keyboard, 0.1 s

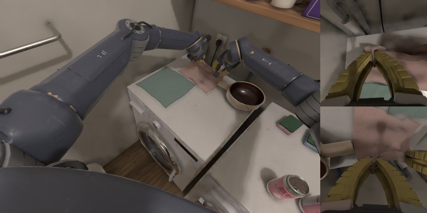R 332 532 679, 1 85 53, -67 -38 64, 5. L 232 536 795, 33 76 55, 70 19 -69, 2. Head 21 52. Camera 628, 0 79 62, 100 0 0

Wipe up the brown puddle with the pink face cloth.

R> d8 r8 w8 i1 L> d6 r11 w9 i1
